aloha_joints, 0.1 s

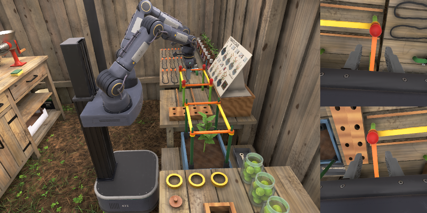R joints -43 60 -6 67 -11 66 44, 478 131 993, 0 0 -100, -1 100 0, 45. L joints 23 28 5 89 -25 58 -6, 475 390 991, 0 0 -100, -1 100 0, 45. Torso joints 568. Base. Camera 344 -1137 1561, -4 85 -53, 100 1 -6
[0.393, 0.489, 0.081, 1.558, -0.433, 1.019, -0.099, 0.41, -0.744, 1.050, -0.099, 1.178, -0.199, 1.149, 0.773, 0.41, 0.568, 0.000, 0.000, 0.000]

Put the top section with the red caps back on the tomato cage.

[0.391, 0.496, 0.077, 1.556, -0.437, 1.014, -0.091, 0.41, -0.741, 1.058, -0.099, 1.171, -0.199, 1.147, 0.772, 0.41, 0.568, 0.000, 0.000, 0.000]
